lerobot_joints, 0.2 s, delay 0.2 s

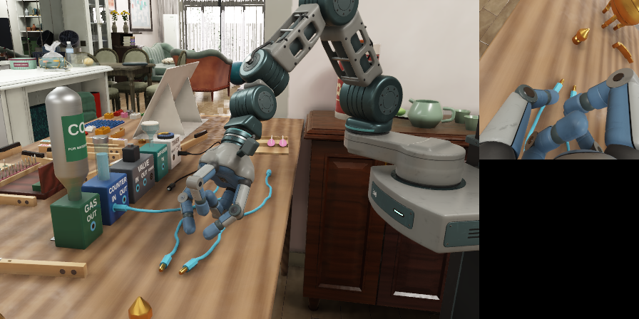R joints 58 -81 29 112 -20 -2 68, 581 169 58, 42 55 -72, 79 -61 -1, 18, tips 0 -14 157, 21 0 125, 0 24 157, 23 0 99. Torso joints 519. Base. Camera 616 820 380, -14 -95 -29, -99 15 0
{"j1.pos": 58.4, "j2.pos": -81.4, "j3.pos": 28.9, "j4.pos": 112.5, "j5.pos": -20.1, "j6.pos": -1.6, "j7.pos": 68.0, "grip.pos": 11, "thumb_x.pos": 0.0, "thumb_y.pos": -13.6, "thumb_z.pos": 157.1, "index_x.pos": 21.0, "index_y.pos": 0.0, "index_z.pos": 124.5, "middle_x.pos": 0.0, "middle_y.pos": 23.7, "middle_z.pos": 157.2, "ring_x.pos": 23.4, "ring_y.pos": 0.0, "ring_z.pos": 98.5, "t1.pos": 519.4, "forward.pos": 0.0, "left.pos": 0.0, "turn_left.pos": 0.0}

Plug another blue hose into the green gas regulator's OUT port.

{"j1.pos": 58.0, "j2.pos": -80.3, "j3.pos": 30.7, "j4.pos": 111.3, "j5.pos": -21.7, "j6.pos": -1.4, "j7.pos": 66.2, "grip.pos": 11, "thumb_x.pos": 0.0, "thumb_y.pos": -13.5, "thumb_z.pos": 157.1, "index_x.pos": 21.2, "index_y.pos": 0.0, "index_z.pos": 124.8, "middle_x.pos": 0.0, "middle_y.pos": 23.8, "middle_z.pos": 157.2, "ring_x.pos": 23.7, "ring_y.pos": 0.0, "ring_z.pos": 97.9, "t1.pos": 519.4, "forward.pos": 0.2, "left.pos": 0.0, "turn_left.pos": 0.0}
